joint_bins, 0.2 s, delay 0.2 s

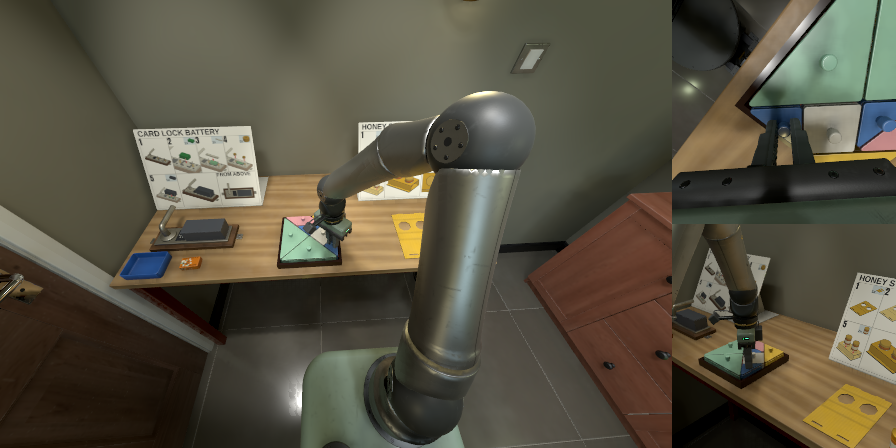R joints 13 26 37 119 -23 42 -100, 450 130 54, 0 0 -100, 68 74 0, 14. Torso joints 442. Camera 10 145 651, 66 -4 -75, -6 -100 0

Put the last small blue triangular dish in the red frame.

128 128 128 128 128 128 127 82 128
